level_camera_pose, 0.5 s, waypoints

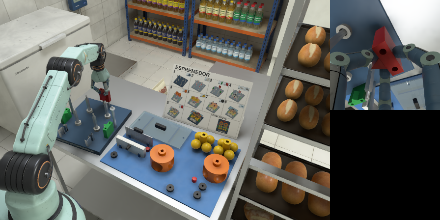R -331 889 1162, 1 100 0, 99 -1 13, 21, tips 0 -17 144, 19 10 145, -15 8 144. Base. Camera 1022, 0 66 75, 100 -1 0
R417722541501600500599499513021t500500500i500500500m500500500 B500500500

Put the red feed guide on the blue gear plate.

R417730541501600500599499513006t501511495i477488487m515497493
